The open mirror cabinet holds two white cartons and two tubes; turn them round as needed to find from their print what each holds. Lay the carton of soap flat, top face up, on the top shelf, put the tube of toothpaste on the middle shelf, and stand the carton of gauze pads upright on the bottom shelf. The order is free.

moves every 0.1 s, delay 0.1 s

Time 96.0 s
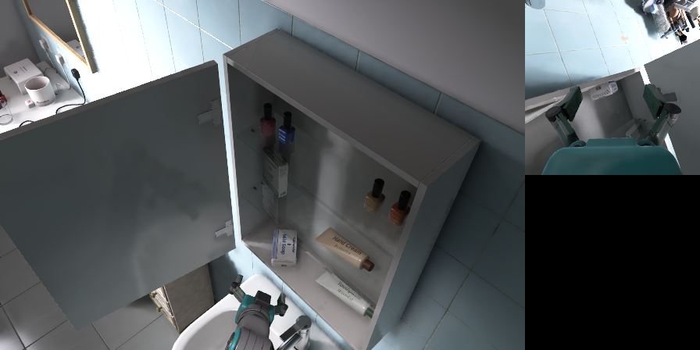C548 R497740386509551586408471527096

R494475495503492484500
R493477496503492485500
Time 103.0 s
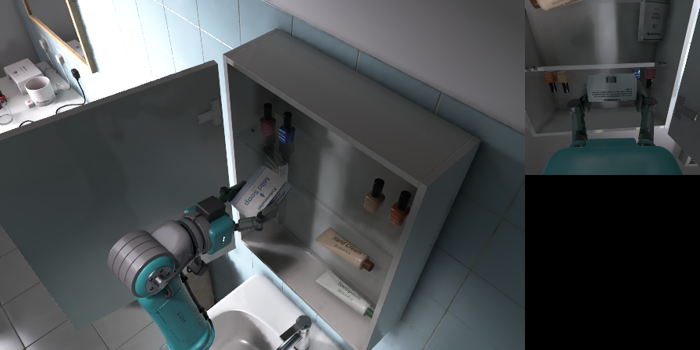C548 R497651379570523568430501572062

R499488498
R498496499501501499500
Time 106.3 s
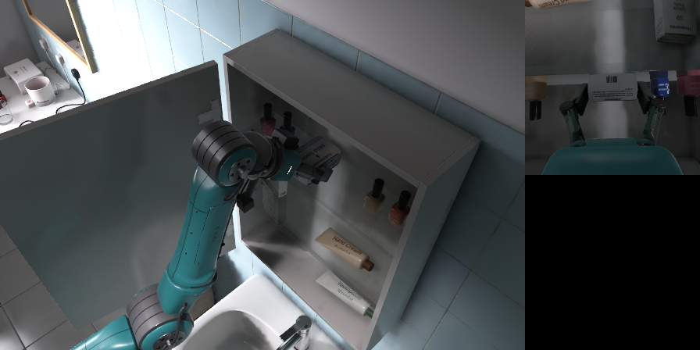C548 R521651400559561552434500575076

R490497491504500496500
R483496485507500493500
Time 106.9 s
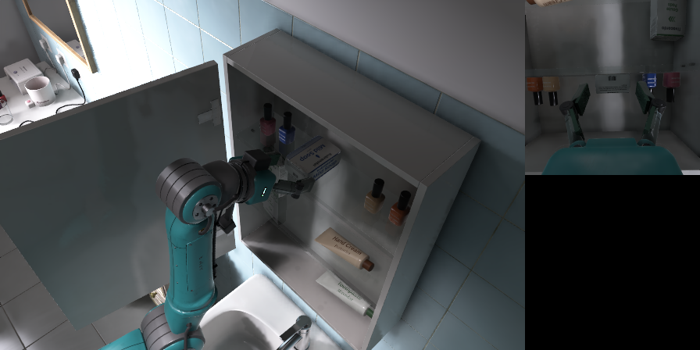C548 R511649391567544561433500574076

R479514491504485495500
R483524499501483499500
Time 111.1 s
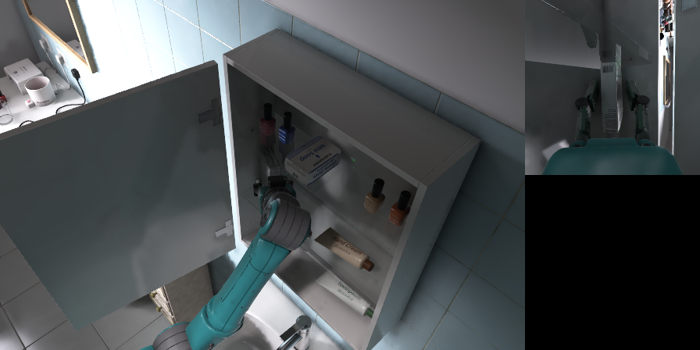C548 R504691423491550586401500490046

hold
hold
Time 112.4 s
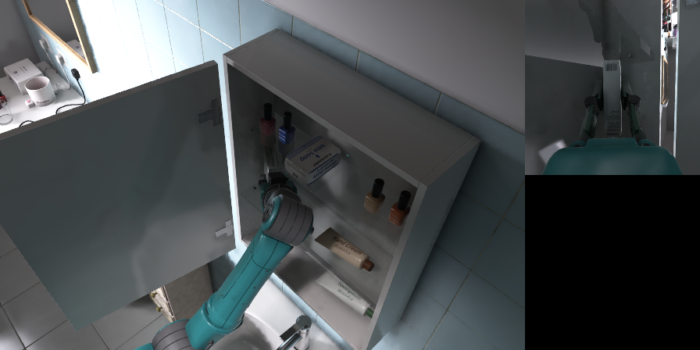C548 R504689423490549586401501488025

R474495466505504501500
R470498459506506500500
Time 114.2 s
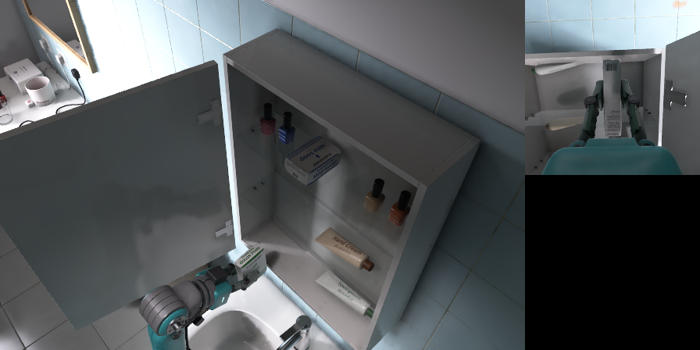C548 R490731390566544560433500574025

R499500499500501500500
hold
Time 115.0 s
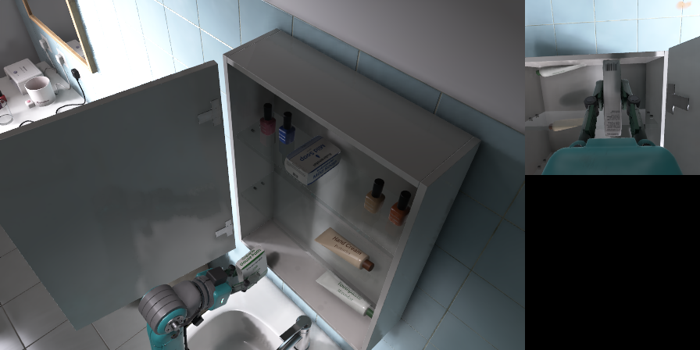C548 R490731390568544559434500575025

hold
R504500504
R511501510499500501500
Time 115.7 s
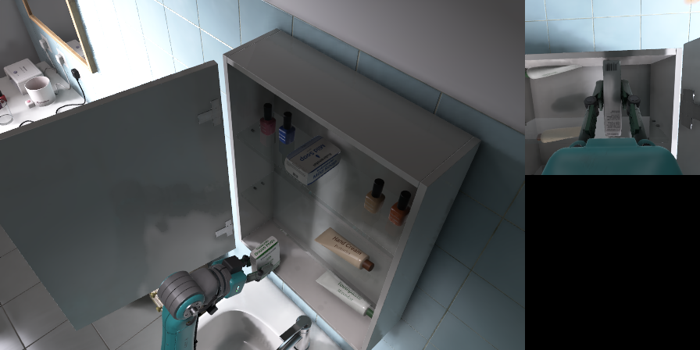C548 R499733398566547558434500575025

R523502521
R515503513
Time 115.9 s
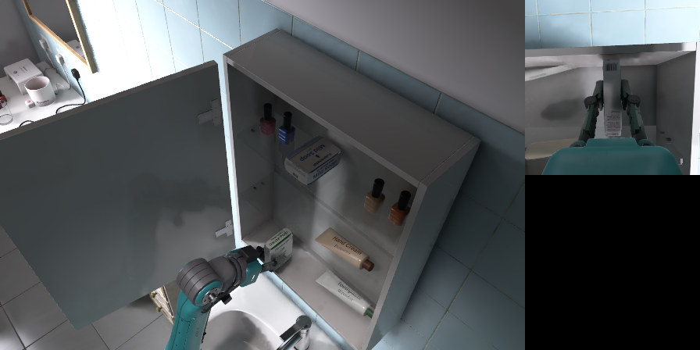C548 R507733405565550557434500575025

R508504507500500500500
R504505503500500500515
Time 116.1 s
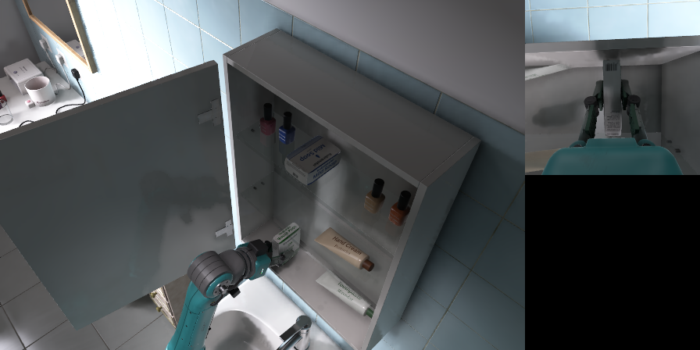C548 R511734408565550557434500575025

hold
R500500500
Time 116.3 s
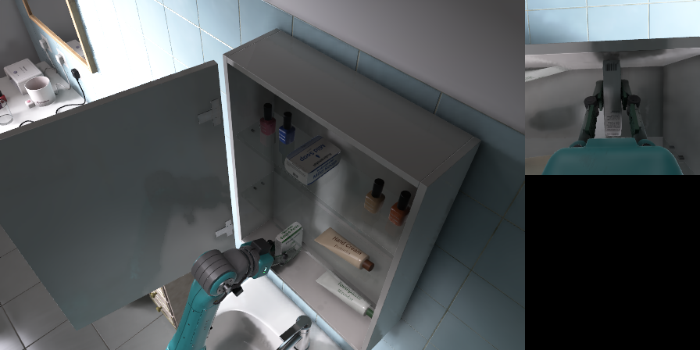C548 R512736409565550557434500575025

hold
R499499499
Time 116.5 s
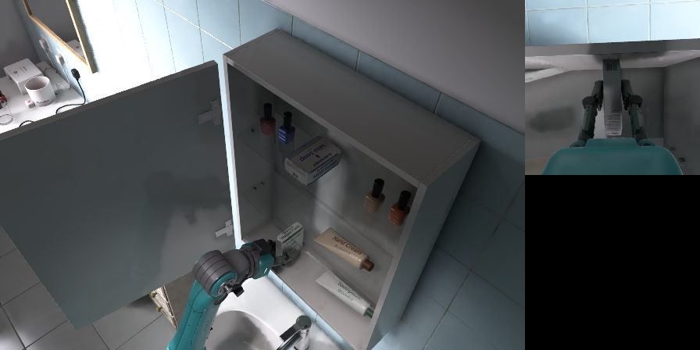C548 R512736409565550557434500575036

hold
hold
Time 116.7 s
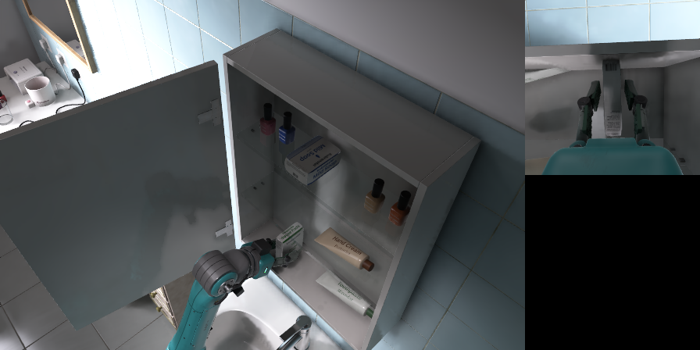C548 R512736409565550557434500575040

hold
R493498494
R485497487
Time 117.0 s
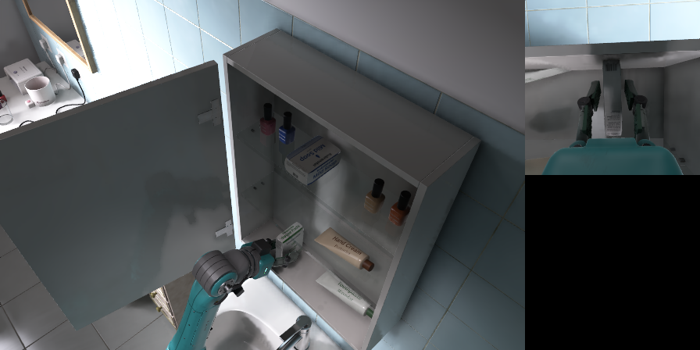C548 R512736409565550557434500575040

R476495478501502501500
R469495472503504503500
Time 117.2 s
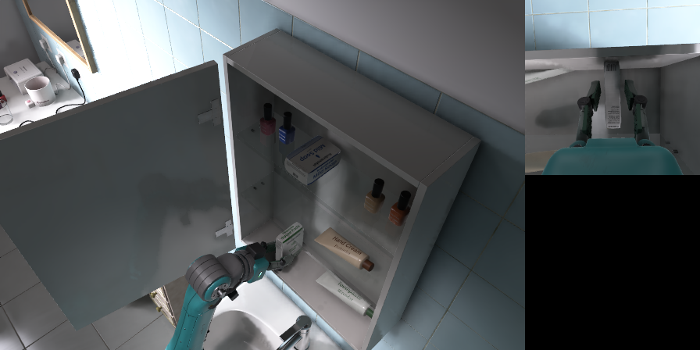C548 R508736405565550557434500576040

R473496472506508506500
R482498474508511508500
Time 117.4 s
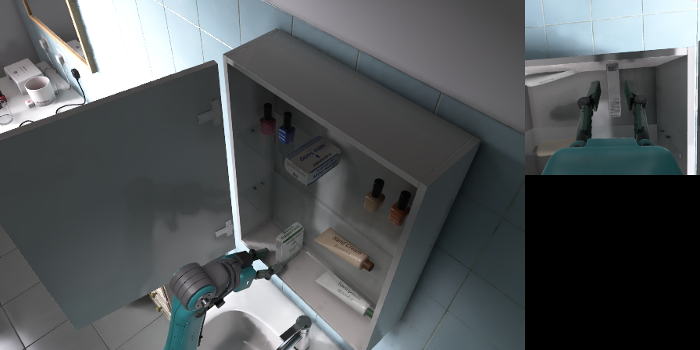C548 R501735399567550556438496578040

R497498475509513509500
R510498474509513509488
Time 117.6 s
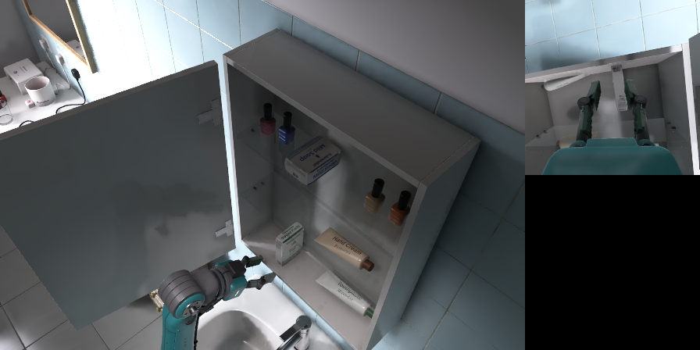C548 R498735393568550553446486583040

R518498473509513508500
R521498473510513508500
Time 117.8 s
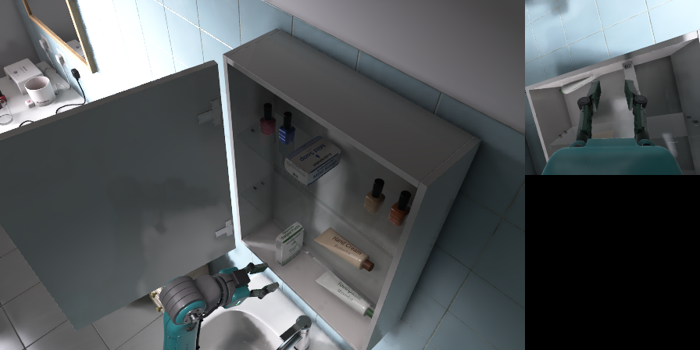C548 R501735387570551549456477587040

R522498472510513508500
R522498472509513508500
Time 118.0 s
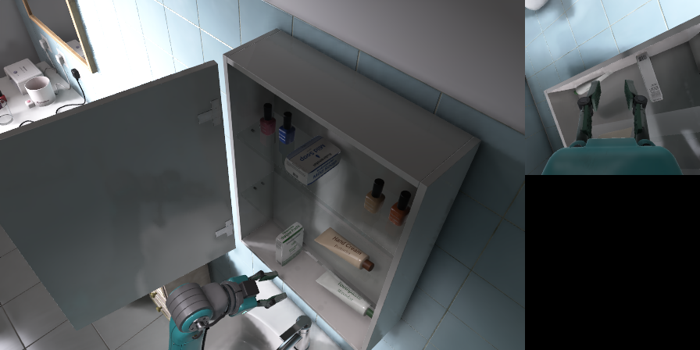C548 R506734381572552546466467588037

R522498473509513508500
R521497473510514508500
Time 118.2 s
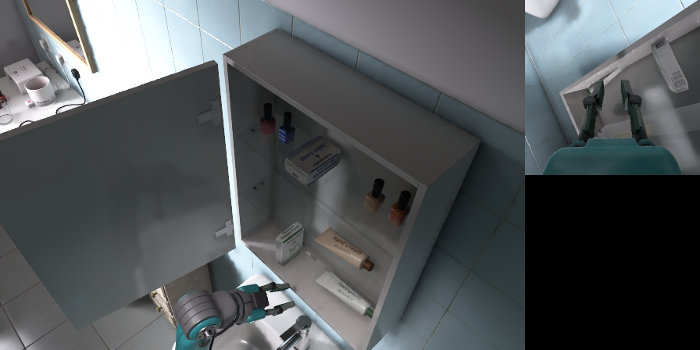C548 R512734375573553543478459589028

R521497473510514507500
R521498473509513507500
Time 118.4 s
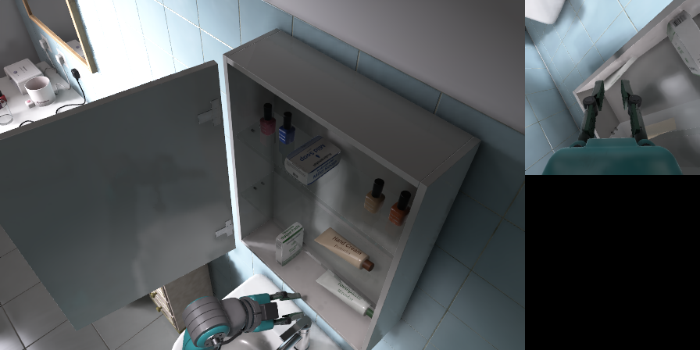C548 R516734369574555539490451587028

R522499473509513508500
R522498473510513508500
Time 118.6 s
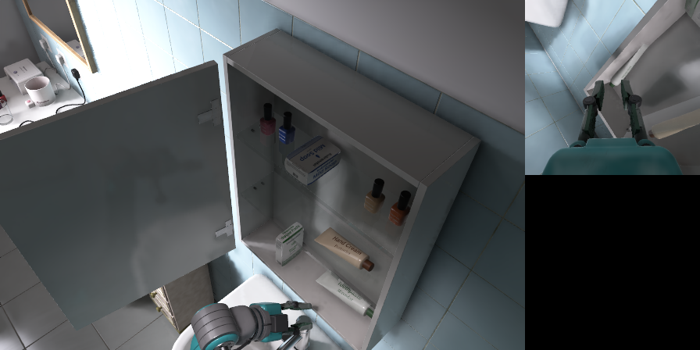C548 R522734363574556536501445583028

R522498477510513508500
R523498483509513508500
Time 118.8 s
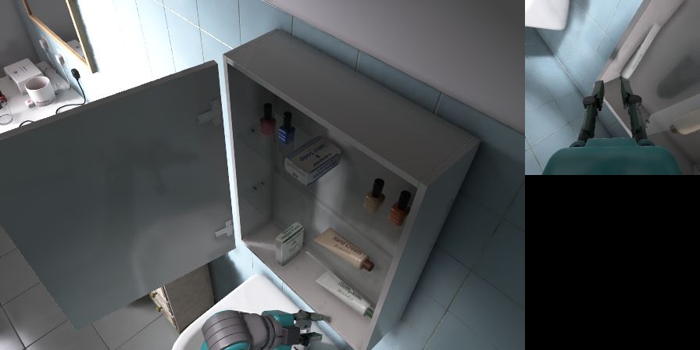C548 R527734357574558533513439578028

R525498492508513509500
R528498501508513510500
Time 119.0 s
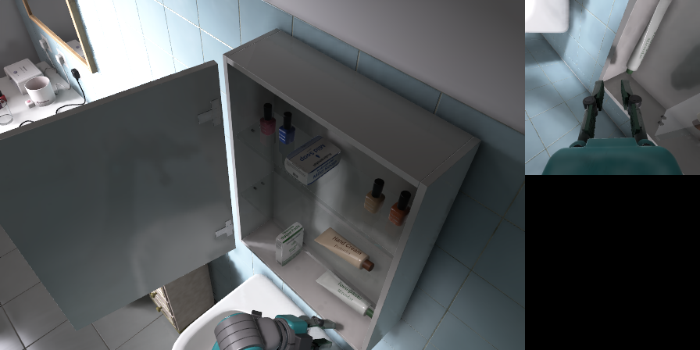C548 R533734354573561530525435572028

R529498510507512510500
R529498517506511510500
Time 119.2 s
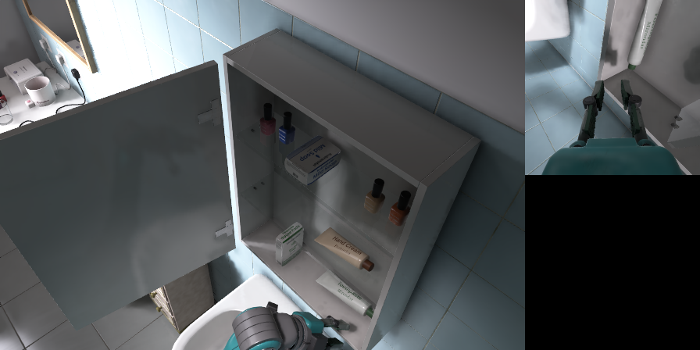C548 R539734355571566526538434565028

R522498517505508507500
R513498513503505504500
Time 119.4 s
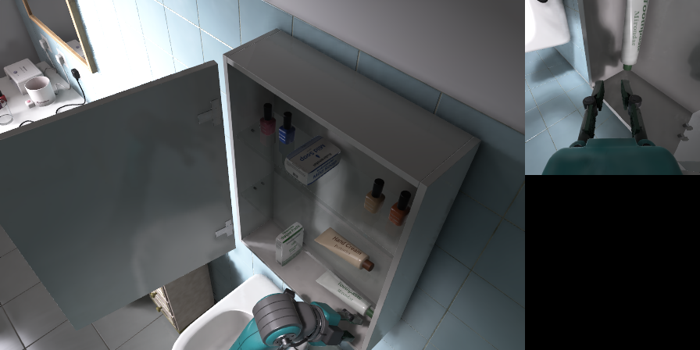C548 R546734359567570524548434558028

R506498507502503502500
hold
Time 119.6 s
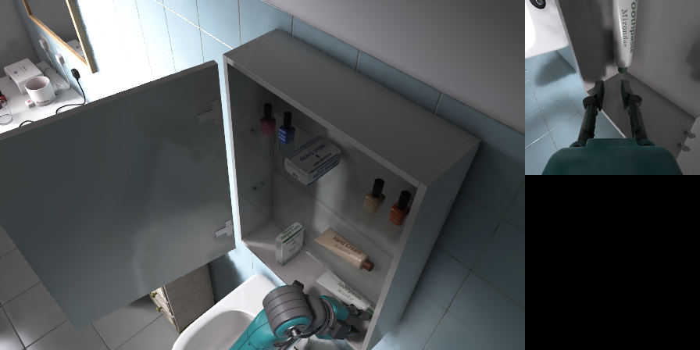C548 R549734361566571523551434555028

R499499500
hold
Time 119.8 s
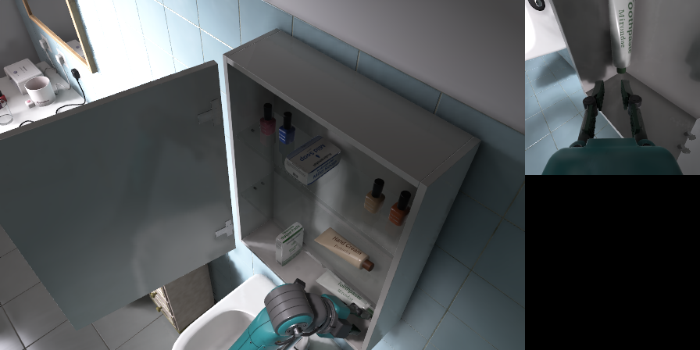C548 R549734361566571523552434555028

hold
hold
R505501505
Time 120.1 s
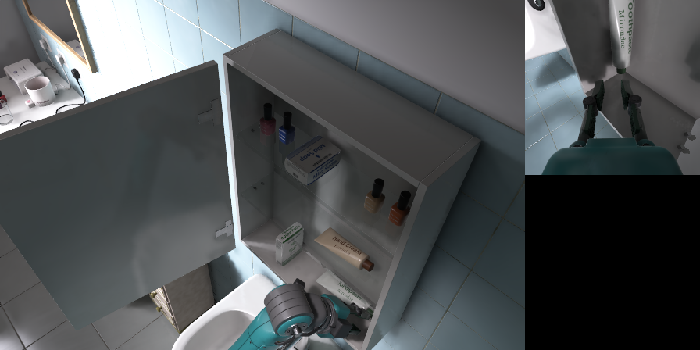C548 R549734362566571523552434555028

R511505509499499500500
R514507511
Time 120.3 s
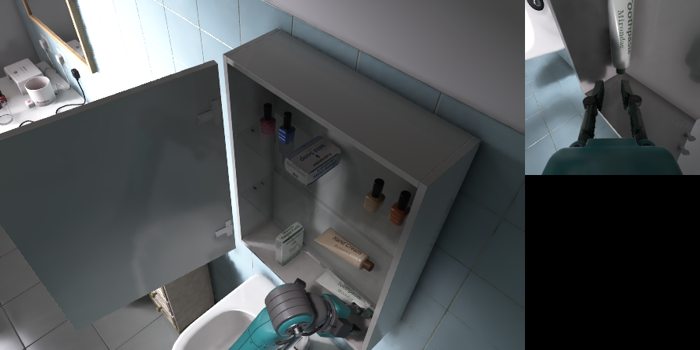C548 R550734363566571523552434555028

R515507511500499499500
R513507508
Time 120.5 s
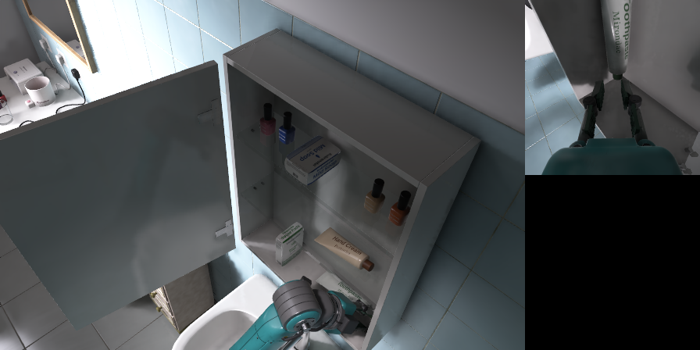C548 R554736365566572523551435556028

R509507505500500499485
R504505503
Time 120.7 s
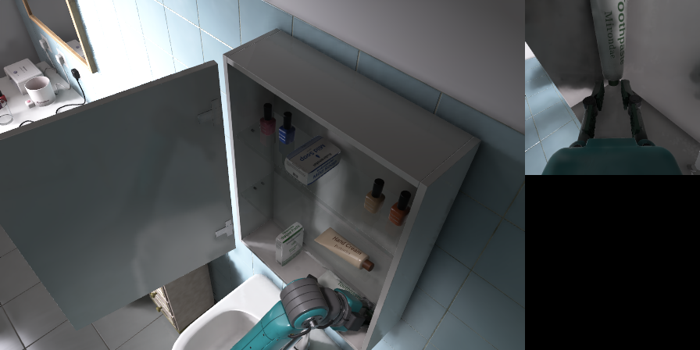C548 R557738367566571524551435556028

R500504502
hold
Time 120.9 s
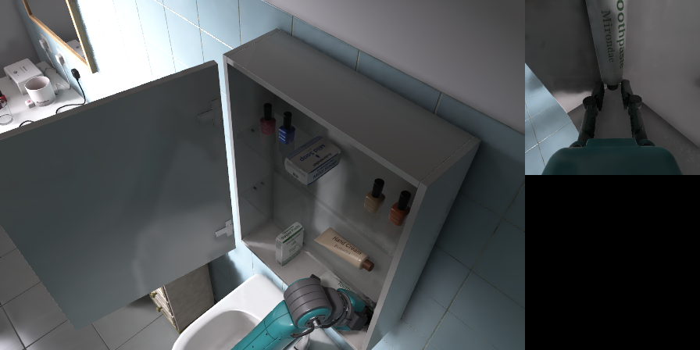C548 R558740368566571524550434556028

R499501501
hold
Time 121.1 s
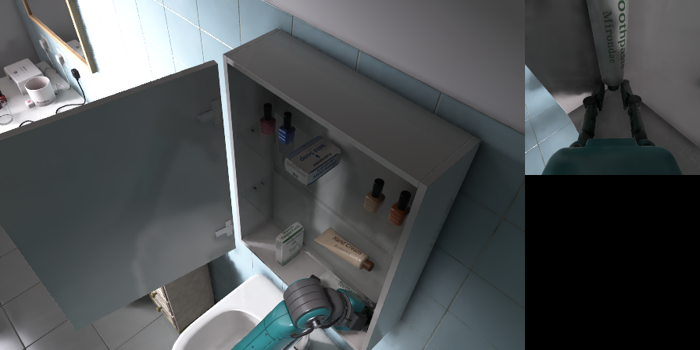C548 R558740368566571523550434556024

hold
hold
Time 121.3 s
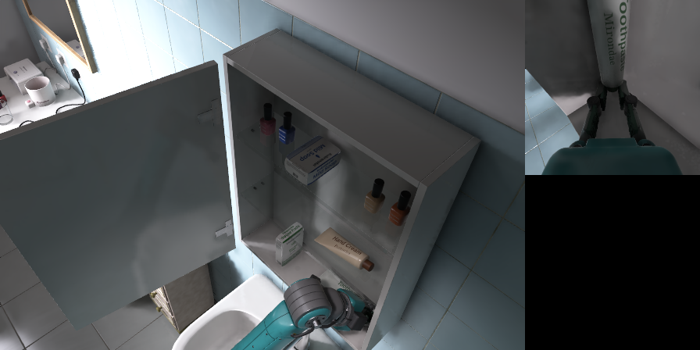C548 R558741368566571524550434556018

R498499500500500500494
hold
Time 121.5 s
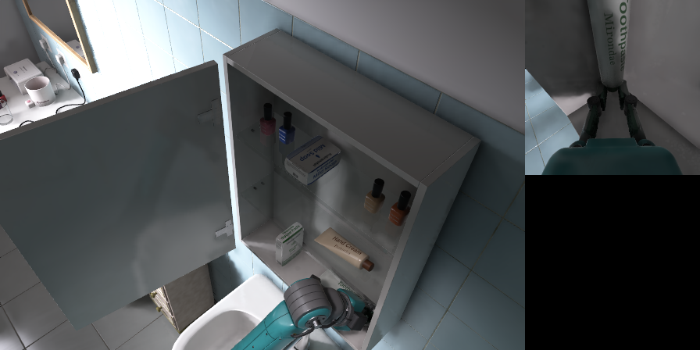C548 R558741368566571524550434556018

hold
hold
R495494496
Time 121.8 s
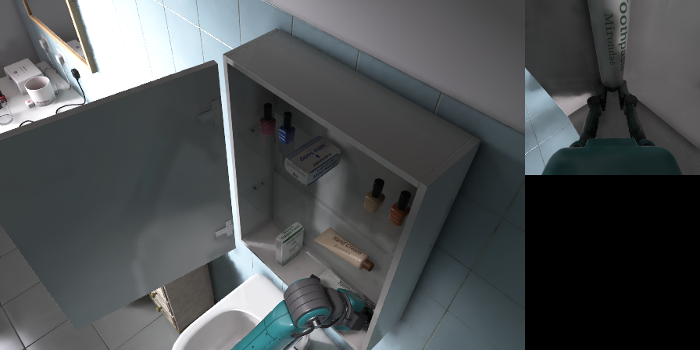C548 R558741368566571524550434556018

R490489492
R481488485501500498500
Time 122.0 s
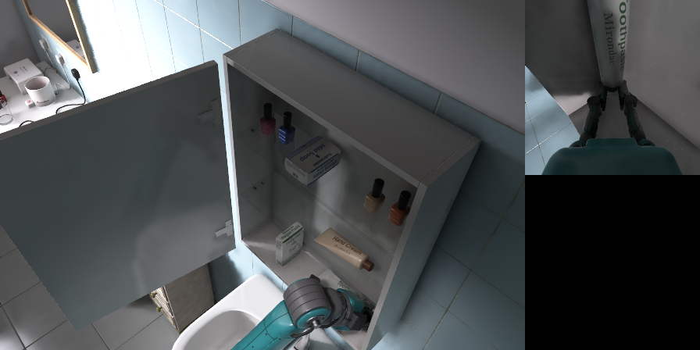C548 R558740368566571523550434556018

R472490479502500497500
R465492474502500496500
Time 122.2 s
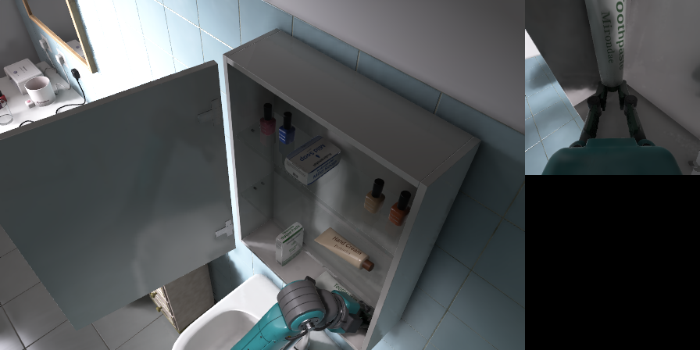C548 R554738365567570524549433556018

R460492473502500495500
R458486479503500494500
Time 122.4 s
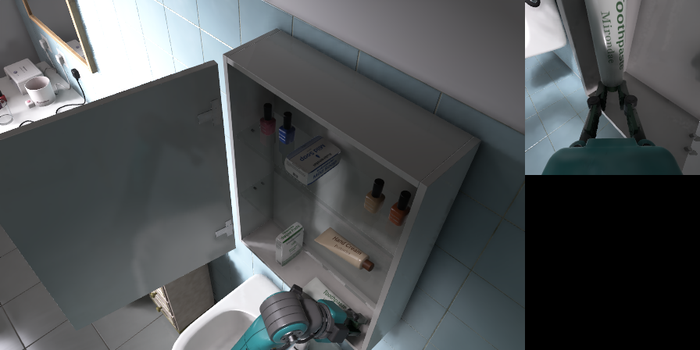C548 R546736359570567525547431555018

R458478488503500494500
R463470502503500493500
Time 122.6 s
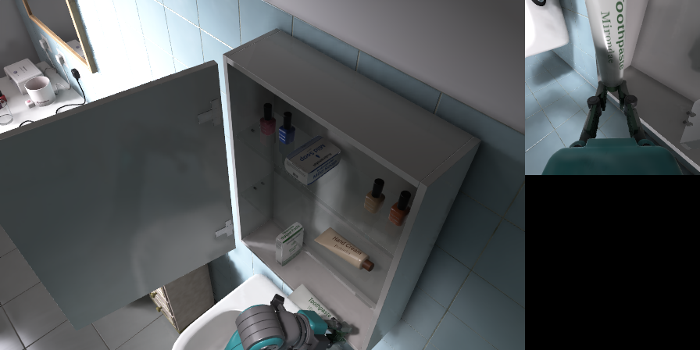C548 R537734355573563526543427554018

R468465514503500492500
R472462521503500492500
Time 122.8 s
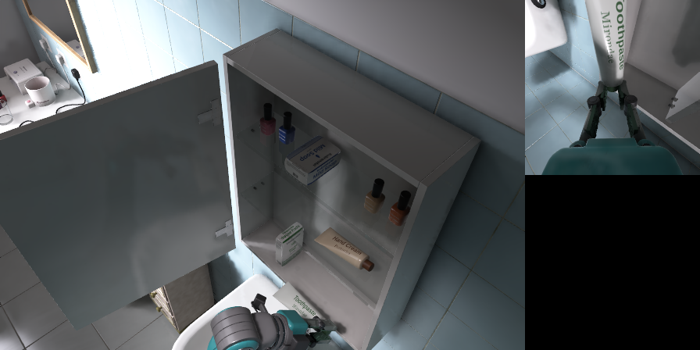C548 R529728355576558528539424552018

R474461523504500493500
R474460523504500493500
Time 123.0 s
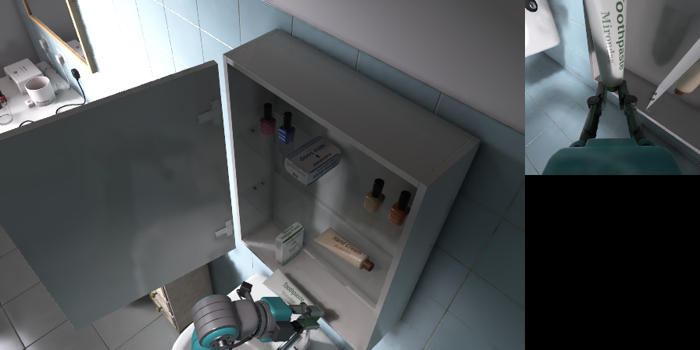C548 R523720360580553529534421551018

R474461523503499492500
R475461523503500492500
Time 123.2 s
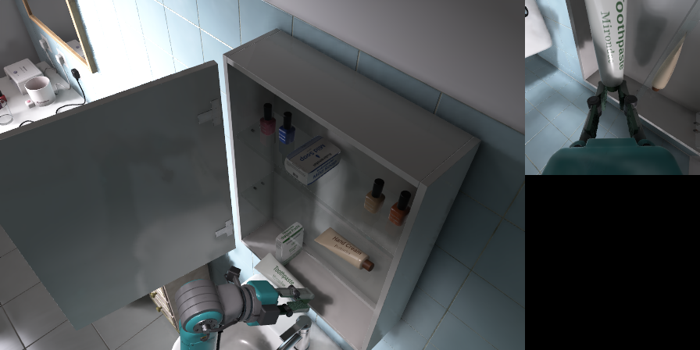C548 R518711365583548530530418548018

R475461522504500492500
R475462522504500492500
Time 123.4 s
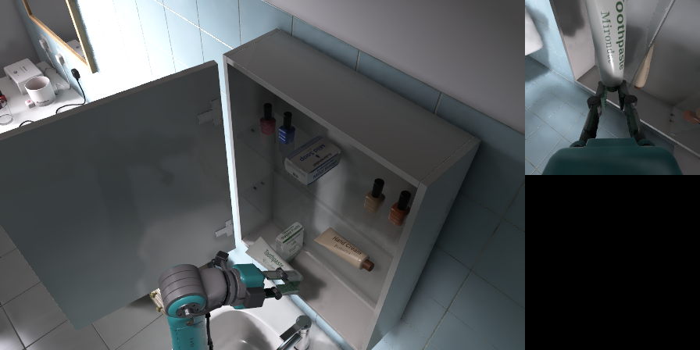C548 R512703370585542531525415547018

R478465520503500493500
R483475515502500495500
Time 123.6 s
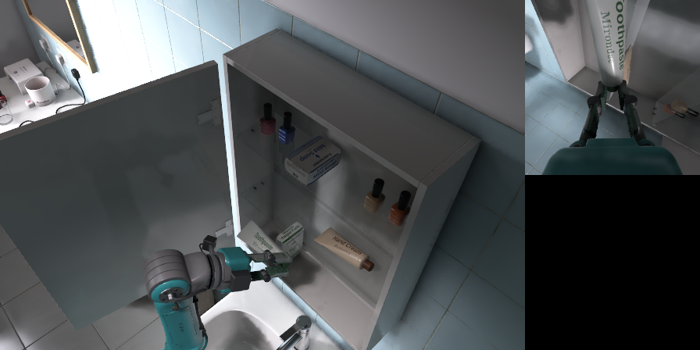C548 R507695375588536532519413544018

R489484509502500496500
R494491504
